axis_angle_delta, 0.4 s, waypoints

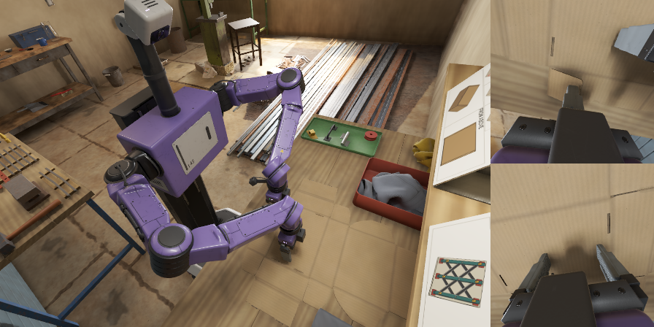R 520 -70 16, 9 0 -100, 4 -100 0, 91. L 412 41 43, 0 0 -100, 4 -100 0, 0. Base. Camera 649 -418 815, -44 56 -71, 85 51 -13

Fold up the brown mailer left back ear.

right position: 0.0 0.0 -1.2; rotation: 0.99 0.14 0.05 0.3; gripper: 9.2
left position: -0.3 4.5 5.0; rotation: -0.28 0.92 -0.27 0.2
base: 0.0 0.0 0.0
